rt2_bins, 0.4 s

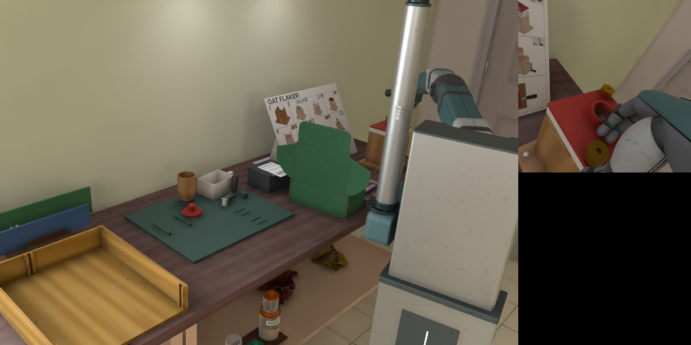R 745 418 992, -3 21 -98, 97 24 2, 44, tips 15 17 124, 21 76 126, 5 76 126. Base. Camera -1190 -148 1613, 78 48 -40, 54 -84 5

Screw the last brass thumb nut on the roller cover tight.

0 131 132 130 145 97 127 138 128 128 128 128 128 128 128 128 128 128 128 128
